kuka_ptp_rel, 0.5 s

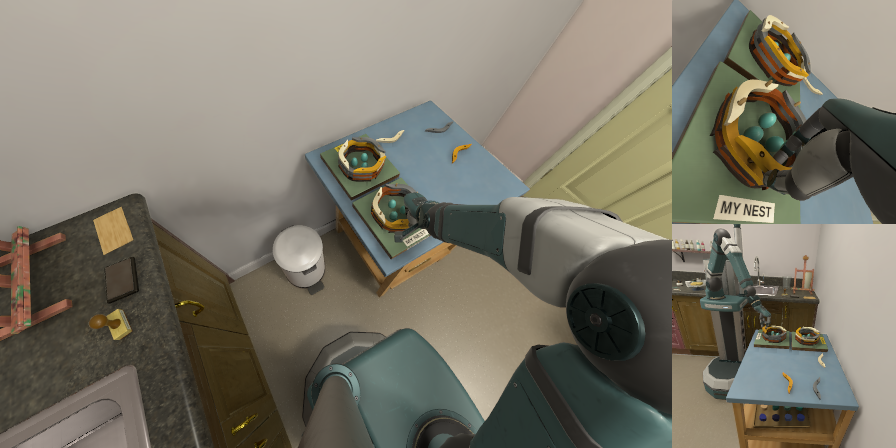R joints -58 24 124 -6 -13, 320 432 94, 13 -5 -99, 37 93 0, 3, tips 15 33 125, 16 59 125, 7 43 70. Torso joints 608. Base. Head 62 63. Camera -30 229 740, 21 40 -89, 88 -47 0

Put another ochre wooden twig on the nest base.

PTP_REL {A1 0.03, A2 2.08, A3 0.11, A4 -2.18, A5 -0.03}
GRIP(0.4)
